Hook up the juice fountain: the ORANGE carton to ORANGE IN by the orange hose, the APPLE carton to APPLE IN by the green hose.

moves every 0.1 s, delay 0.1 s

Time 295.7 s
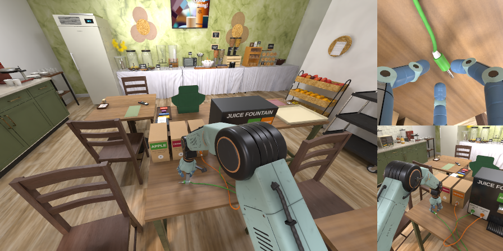C534 R496663357494600496417493445034t500475647i522513646m478513647e528547298

R500514500
R499511500
R500508500
R500504500
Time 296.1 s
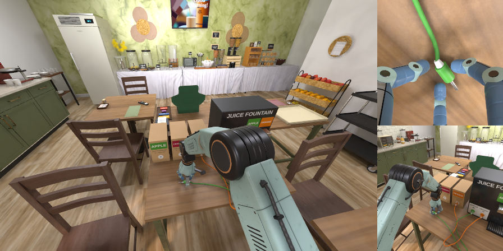C534 R496668357496600496417494444034t500475647i522513646m478513647e527550300

hold
hold
R500501499t500504500i496498500m505497500
hold
R500503499t500505500
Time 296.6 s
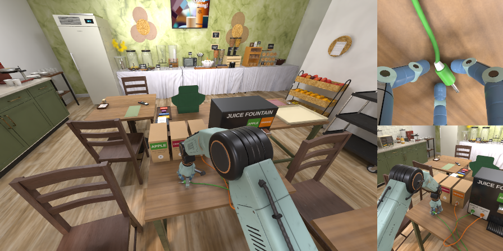C534 R496669357496600496417495444031t500477646i521512646m480512647e527550299

Rt500504500i496498500m505497499
R500504499t500504500i496498500m505497499
Rt500504500i501500500m501500500
R500504499t500504501i501501500
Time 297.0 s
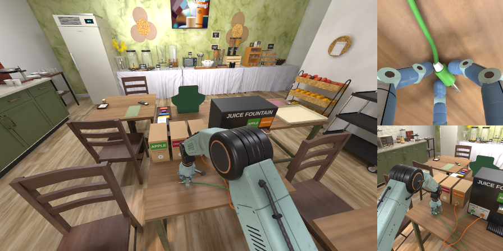C534 R496669357496600497417495444022t500481646i518510647m484508647e527550300

Rt500504501
R499504499t500504501
Rt500505500
Rt500506500
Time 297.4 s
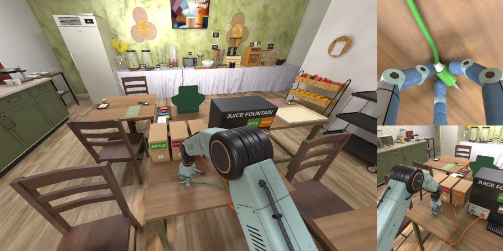C534 R496669358496600497417495444021t500485647i519512647m483510647e526550300

R499504499t500503498i495497498m505497498
R499498499t500507496i487492494m512493494
R499491499t500511493i479488489m519489489
R500484499t500513492i478487487m518491489
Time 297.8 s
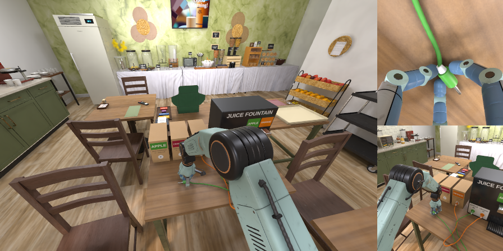C534 R496668357496600496417495444014t500490645i518511646m488506645e527549299

R500481499t500507496i484490491m508500497
R500480500i484488491m505505500
R500482501t500505498i485487491m505506500
R500490501m506506499
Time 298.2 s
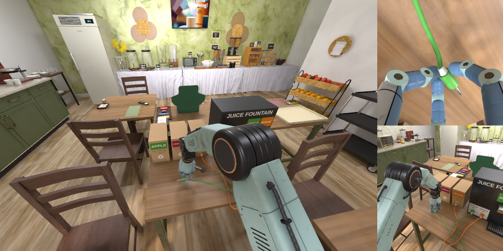C534 R496660357496600496417494444010t500492644i517512646m490502643e528545296

R500497500t500507497i486490493m509499496
hold
hold
R496490501500505500500
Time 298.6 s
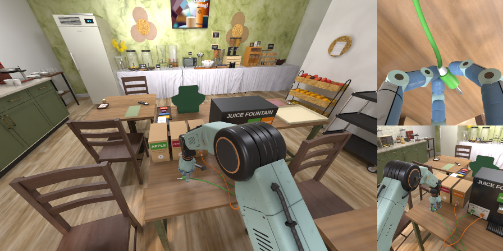C534 R496658357496600496417494444010t500492645i518512647m491501643e528545296

R490481502501511500500
R484482503502518499500
R479487505502525499500
R474492507502530500500t500508496i484489492m509498496
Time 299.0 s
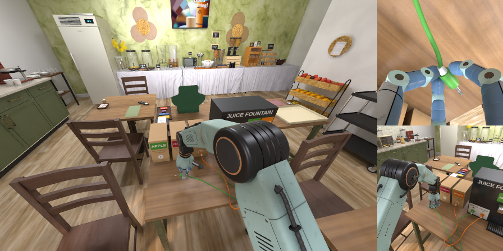C534 R491652358496600499407496462010t500492645i518512647m491501643e526543293

R471495508502534500500t500509495i482488490m511497494
R470498508502535500500t500511494i480487488m513496493
R471501508502534501500t500512493i479486487m514496492
R471504509503534502500
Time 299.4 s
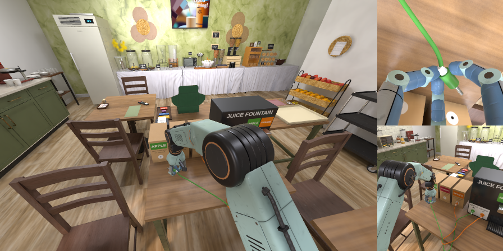C534 R478650362497600503401496512009t500492645i517512647m491501643e520547294

R470506510503534502500
R471509511502534502500
R472512512502532502500
R475514513502528502500
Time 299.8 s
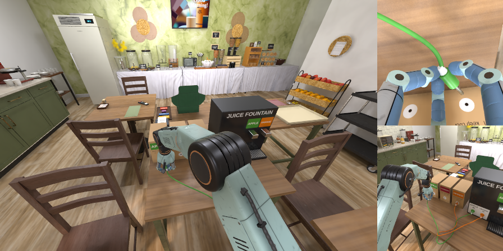C534 R466653366498600508420493559009t500492644i518511647m492501642e512556297

R479514513502523502500
R485511514502516502500
R490507513501510501500
R495504508
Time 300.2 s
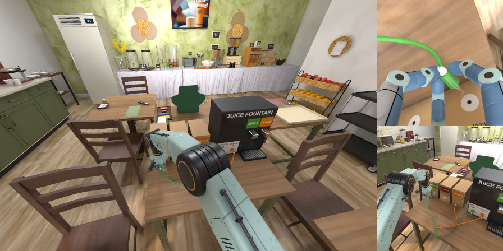C534 R458658372498599511441490580009t500492644i518511647m492501642e507567300

hold
hold
hold
R501501505
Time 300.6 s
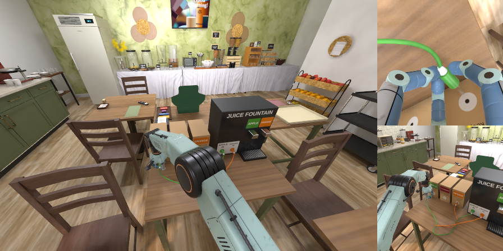C534 R457659374498599511443490582009t500492644i518511647m492501642e506568301

R501501510
R501502511
R501501510501501501500
R501501508
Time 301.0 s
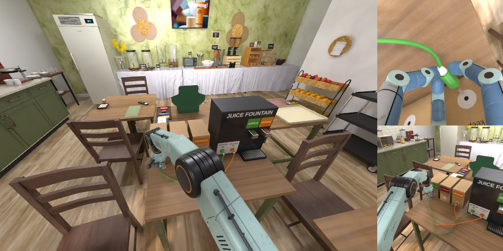C534 R457660377498599511443490582009t500492644i518511647m492501642e506572303

R500500508
R499500508
R498500507501500500500
R498500507505500501500i478488488
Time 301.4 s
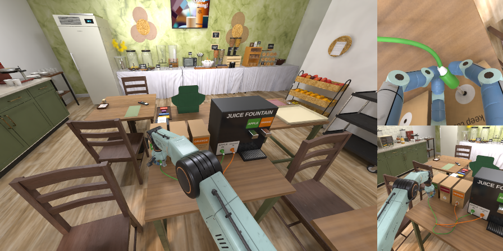C534 R457660381498599512444489582009t500492644i518511647m492501642e506576304

R499500506511500502500
R500500503515500502500
R500500501517500503500
R500500501518500503500
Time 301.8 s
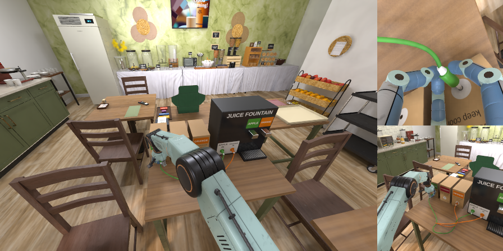C534 R457660383495596528444474579009t500492645i518510647m492501642e507565300

R499500501518500503500
R498500501511500503500i476491487m512497493
hold
R499499503501500500500
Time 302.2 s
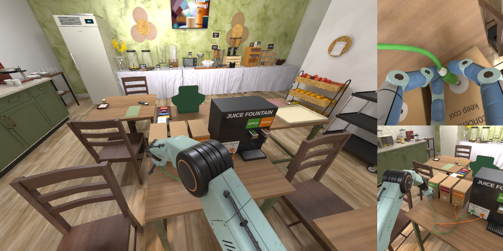C534 R456660383492588546445457572009t500492644i518510647m492501642e508559297

hold
R500499502
hold
R500499502500500499500t500514492i473487484m516494490
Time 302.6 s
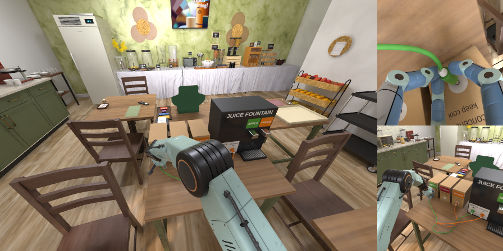C534 R456660383492588546445457572009t500492644i518511647m492501642e508559297

R498499504500501493500t500523484i464481472m526489479
R497499506500501487500t500524483i462480470m528488477
R496499507501501484500t500525482
R497499507502501482500
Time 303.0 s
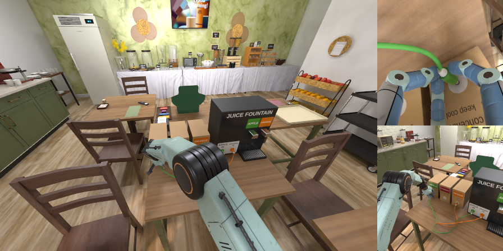C534 R456660384504589546440465572007t500493644i517511646m492500642e503565297

R497499506504501482500
R497500507504500484500
R498500507502500496500
R500500508499500509500
